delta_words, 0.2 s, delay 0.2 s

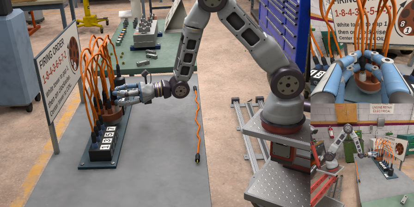R -199 620 1380, -99 4 -12, -12 -2 99, 3, tips 19 -8 148, 18 11 148, -18 13 146, -18 -12 146. Base. Camera 773, -3 43 90, 100 8 0

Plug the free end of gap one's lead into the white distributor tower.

R right 1 down 22 tipaway 0 close 3t500530482i500460473m500466479r500534480 B500500500
